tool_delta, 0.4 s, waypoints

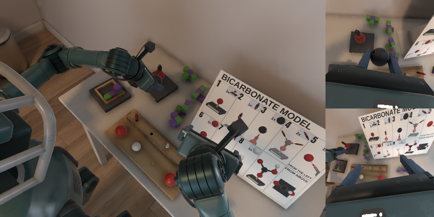R 152 518 236, 32 73 60, 86 4 -51, 110. L 20 658 522, 52 79 33, 53 0 -85, 46. Base. Camera 839, 6 85 53, 100 -7 0

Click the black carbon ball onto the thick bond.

R500500500 L533439511531500460490 B500500500
